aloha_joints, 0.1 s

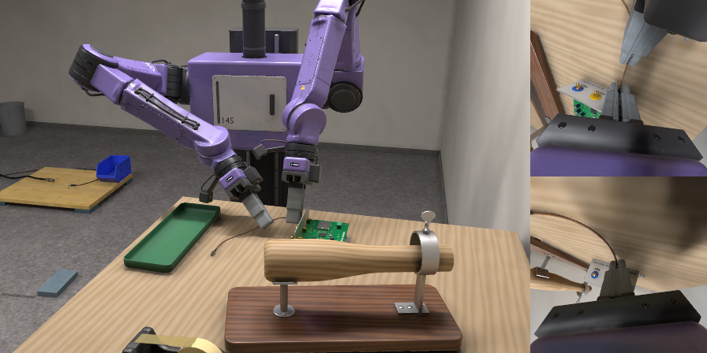R joints 111 20 59 114 34 31 -148, 480 101 30, 43 63 -65, -88 16 -44, 2. L joints 159 -1 13 126 -30 -13 131, 485 163 44, 41 -4 -91, -91 9 -41, 8. Torso joints 621. Camera 1478 274 511, -92 -16 -35, -17 99 -1
[2.781, -0.018, 0.230, 2.203, -0.532, -0.223, 2.294, 0.08, 1.937, 0.352, 1.021, 1.989, 0.595, 0.547, -2.577, 0.02, 0.621]

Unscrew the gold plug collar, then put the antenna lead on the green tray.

[2.790, -0.017, 0.238, 2.206, -0.527, -0.236, 2.298, 0.06, 1.936, 0.355, 1.022, 1.993, 0.590, 0.550, -2.576, 0.03, 0.622]
